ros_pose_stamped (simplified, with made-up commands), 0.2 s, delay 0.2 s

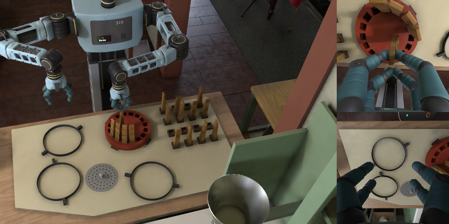R 393 -292 1139, 0 0 -100, 0 100 0, 65, tips 19 -40 131, 19 41 131, -19 41 131, -19 -40 131. L 433 -28 1060, 0 4 -100, 0 -100 -4, 1, tips 19 7 130, 19 -10 131, -19 -5 130, -19 4 130. Base. Camera 1637 -260 2455, -61 24 -76, 28 96 7
right_pose: {position: {x: 0.3928, y: -0.2919, z: 1.1392}, orientation: {x: 0.000, y: -1.000, z: 0.000, w: 0.001}}
right_gripper: {position: 0.0645}
right_thumb: {thumb_x: 0.0186, thumb_y: -0.0402, thumb_z: 0.1311}
right_index: {index_x: 0.0186, index_y: 0.0405, index_z: 0.1314}
right_middle: {middle_x: -0.0186, middle_y: 0.0405, middle_z: 0.1314}
right_ring: {ring_x: -0.0186, ring_y: -0.0405, ring_z: 0.1314}
left_pose: {position: {x: 0.4331, y: -0.0284, z: 1.0600}, orientation: {x: -1.000, y: -0.001, z: 0.002, w: 0.022}}
left_gripper: {position: 0.0012}
left_thumb: {thumb_x: 0.0186, thumb_y: 0.0073, thumb_z: 0.1298}
left_index: {index_x: 0.0186, index_y: -0.0101, index_z: 0.1308}
left_middle: {middle_x: -0.0186, middle_y: -0.0047, middle_z: 0.1303}
left_ring: {ring_x: -0.0186, ring_y: 0.0044, ring_z: 0.1301}
base: {forward: 0.0000, left: 0.0000, turn_left: 0.000}

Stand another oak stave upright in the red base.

right_pose: {position: {x: 0.3928, y: -0.2919, z: 1.1391}, orientation: {x: 0.000, y: -1.000, z: 0.000, w: 0.000}}
right_gripper: {position: 0.0641}
right_thumb: {thumb_x: 0.0186, thumb_y: -0.0404, thumb_z: 0.1310}
right_index: {index_x: 0.0186, index_y: 0.0404, index_z: 0.1314}
right_middle: {middle_x: -0.0186, middle_y: 0.0404, middle_z: 0.1314}
right_ring: {ring_x: -0.0186, ring_y: -0.0404, ring_z: 0.1314}
left_pose: {position: {x: 0.4304, y: -0.0821, z: 1.0509}, orientation: {x: -1.000, y: 0.004, z: -0.001, w: 0.020}}
left_gripper: {position: 0.0000}
left_thumb: {thumb_x: 0.0186, thumb_y: -0.0197, thumb_z: 0.1128}
left_index: {index_x: 0.0186, index_y: 0.0312, index_z: 0.0961}
left_middle: {middle_x: -0.0186, middle_y: 0.0335, middle_z: 0.0959}
left_ring: {ring_x: -0.0186, ring_y: -0.0326, ring_z: 0.0958}
base: {forward: -0.0001, left: 0.0001, turn_left: 0.000}
